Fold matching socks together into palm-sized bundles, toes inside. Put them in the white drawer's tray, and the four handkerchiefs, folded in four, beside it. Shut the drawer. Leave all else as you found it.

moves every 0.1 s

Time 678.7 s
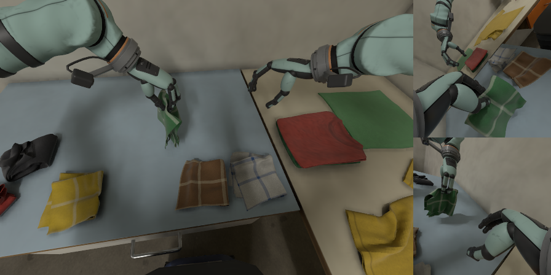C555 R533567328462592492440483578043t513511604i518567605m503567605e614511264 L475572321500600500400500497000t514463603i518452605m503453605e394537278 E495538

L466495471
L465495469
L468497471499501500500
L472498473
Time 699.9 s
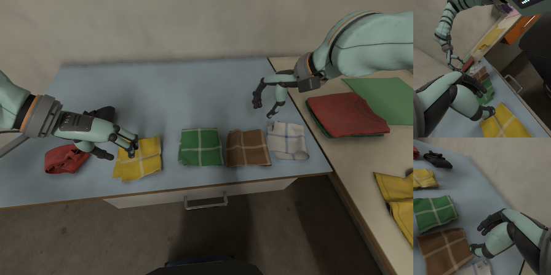C555 R536575325490598482451510586030t512518604i518560605m503560605e612508271 L457576293514599502402514483030t512482604i518440605m503440606e373539249 E495538

B458553506
B458552506
B460551506
B462548506
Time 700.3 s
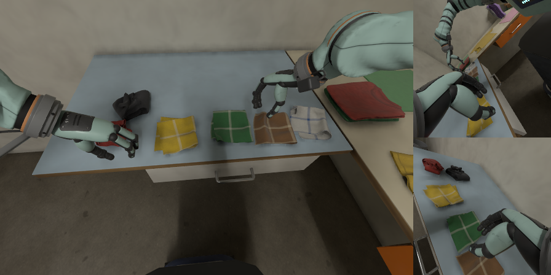C555 R536575325490598482451511586030t512518604i518560605m503560605e612508272 L457576293514599502402514483030t512482604i518440605m503440606e373539250 E495538

B465544505
B468539504
B473534504
B478528503
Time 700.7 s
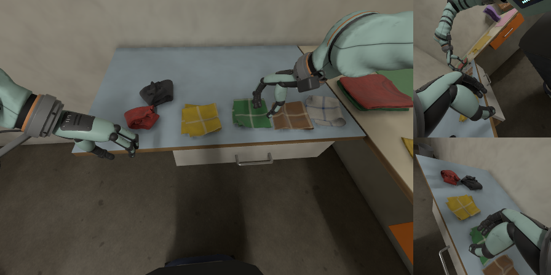C555 R537575325490598482451510586030t512518604i518560605m503560605e611508271 L457576294514599502402514483030t512482604i518440605m503440606e372540249 E495538

B484521502
B490513502
hold
hold
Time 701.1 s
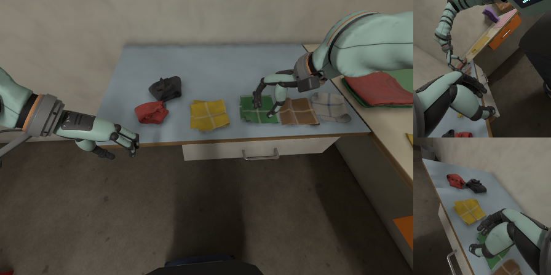C555 R537575326490598482451511586030t512518604i518560605m503560605e610508270 L458576294514599502402514483030t512482604i518440605m503440606e371540248 E495538

hold
hold
hold
L499498498
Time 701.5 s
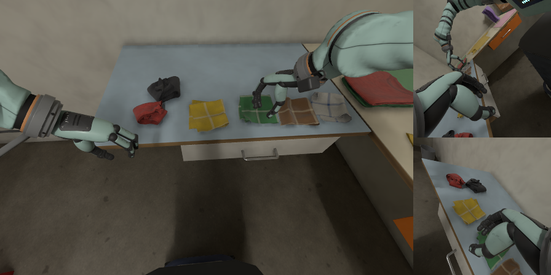C555 R536575325490598482451511586030t512518604i518560605m503560605e609508269 L457576293514599502402514483030t512482604i518440605m503440606e370539247 E495538

hold
hold
R502500499500501503500
R503501497501502507500t500501500
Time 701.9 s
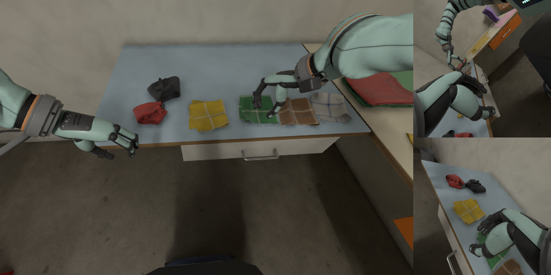C555 R537575325486598482451509587030t512518604i518560605m503560605e610508269 L457576293514599502402514483030t512482604i518440605m503440606e370539247 E495538

R505504496501503509500
R506506495501503510500
R507509495501504511500i500499500m500499500
R508511494501504512500m501500500
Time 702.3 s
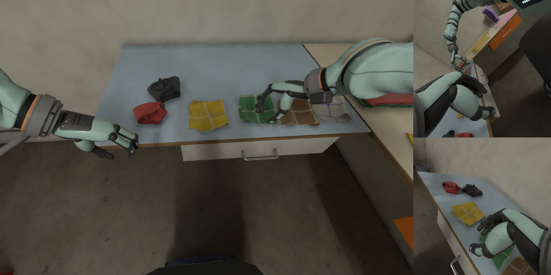C555 R539579323470594485456500590028t512519604i518560605m503560605e616514264 L457576293514599502402514483030t512482604i518440605m503440606e370539247 E495538

R509513493501504513500t501505500i500497500m500498500
R510515493502504514500t501500500i499500500m501500500
R510516493502504514500t500504500i500497500m500498500
R510516492501504514500t500499500i500500501m500499500
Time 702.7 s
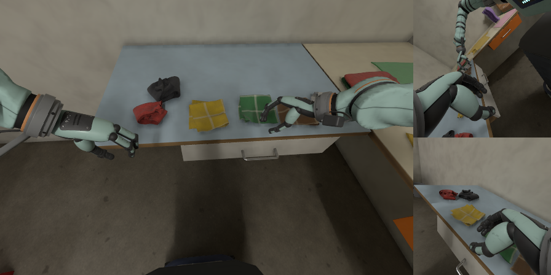C555 R542586321450586490462489592024t513522604i518558605m504559605e622520258 L457576293514599502402514483030t512482604i518440605m503440606e370539247 E495538

R509515493501504512500i501500500
R507513494501503510500i500501500
R505511494501503509500i500500499
R505510495501502508500
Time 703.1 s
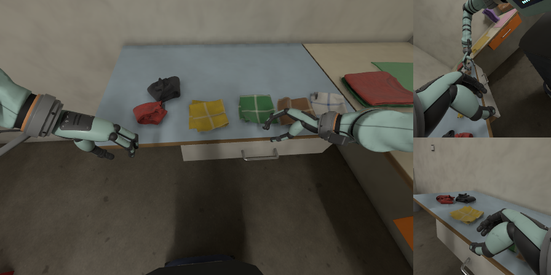C555 R545591319438578495470482594025t513521604i518558605m504558605e626527254 L457575293514599502402514483030t512482604i518440605m503440606e370539247 E495538

R505509496501501507500e505519493 Le501501502
R505510497501501506500e509525493
R506513496503503506500i500501500e510533490
R509521492505503506500t500504500i500498500m500499500
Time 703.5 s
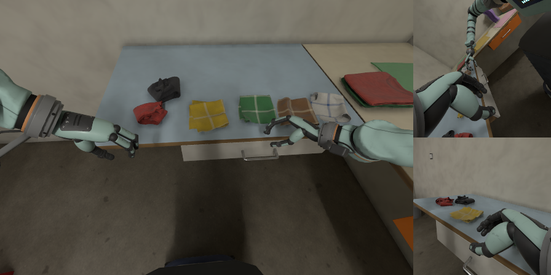C555 R547596318432573498473477593025t513521604i518558605m504558605e629537250 L457576293514599502402514483030t512482604i518440605m503440606e370539247 E495538

R512518494508504504500t500501500i500499500
R514520494510504503500t500503500
R514524491512504503500t500499500
R514525491513504503500
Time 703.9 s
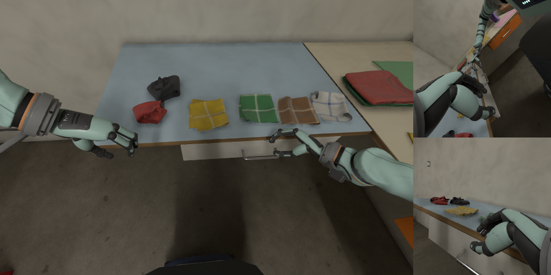C555 R553605315429569514480461590022t513523604i518557605m504557605e633558237 L457575293514599502402514483030t512482604i518440605m503440606e370539246 E495538

R512525493512504503500e488568458
R508525495510505502500e481561464
R502523497509505500500e480546476
R498521500508505498500e481537485
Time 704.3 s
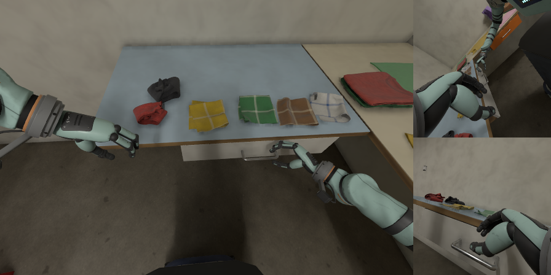C555 R555617315429564529486447584023t513522604i518557605m504557605e626585222 L457576294514599502402514483030t512482604i518440605m503440606e370539247 E495538

R497520502507505497500e480533488
R497519503507505498500e479530490
R497516504507504498500e477528492
R498513503506504497500
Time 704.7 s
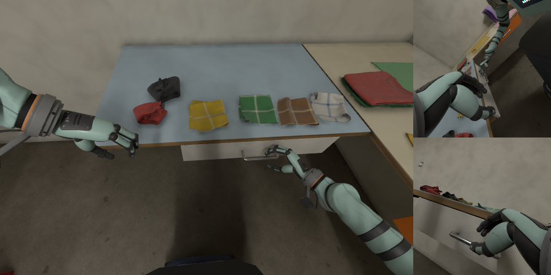C555 R554626317434563540490439579023t513522604i518557605m504557605e616599216 L457576294514599502402514483030t512482604i518440605m503440606e370539247 E495538

R498509502505504497500
R498505501504503498500
hold
hold
